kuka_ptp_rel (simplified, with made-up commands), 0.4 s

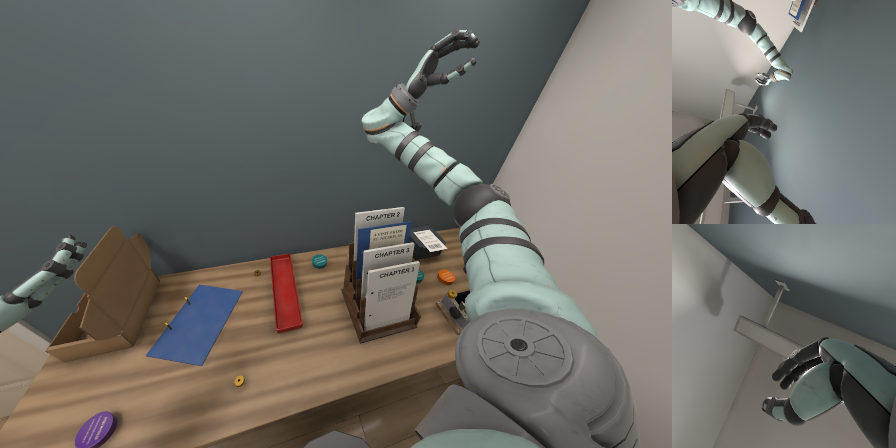R joints 62 74 -32 72 -35 -130 36, 383 -556 652, -90 -22 37, 42 -31 85, 20, tips 13 23 104, 20 56 105, 5 56 105. L joints 26 51 -16 123 -51 9 26, 500 142 411, 93 -27 25, 34 90 -27, 81, tips 13 24 96, 18 -102 96, 3 -103 97. Torso joints 282. Base. Camera 110 -53 643, 62 -49 -61, -59 -81 5

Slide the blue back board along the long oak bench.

R: PTP_REL {A1 -5.12, A2 4.10, A3 -6.44, A4 -2.22, A5 -2.74, A6 2.62, A7 -4.47}
R: GRIP(20.1)
L: PTP_REL {A1 8.07, A2 -3.50, A3 -18.20, A4 -6.41, A5 9.04, A6 -22.63, A7 5.33}
